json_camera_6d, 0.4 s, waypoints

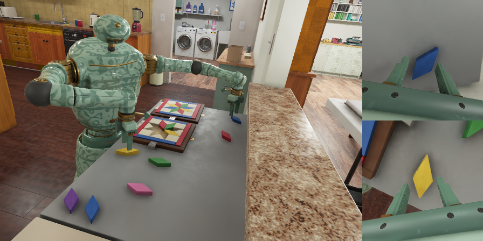R -235 101 1004, -9 90 43, 51 41 -75, 53. L 324 -47 1420, -3 91 41, 68 -29 67, 52. Base. Camera 592, 8 -90 -43
{"right": {"position": [-0.235, 0.101, 1.004], "rotation": [0.854, -0.153, 0.497, 0.512, 0.411, -0.754], "gripper": 0.053}, "left": {"position": [0.324, -0.047, 1.420], "rotation": [-0.730, -0.299, 0.614, 0.683, -0.287, 0.672], "gripper": 0.052}, "base": [0.000, 0.000, 0.000]}

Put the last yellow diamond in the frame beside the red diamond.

{"right": {"position": [-0.236, 0.123, 1.014], "rotation": [0.854, -0.154, 0.497, 0.513, 0.410, -0.754], "gripper": 0.053}, "left": {"position": [0.324, -0.047, 1.420], "rotation": [-0.729, -0.300, 0.615, 0.684, -0.287, 0.671], "gripper": 0.052}, "base": [0.000, 0.000, 0.000]}
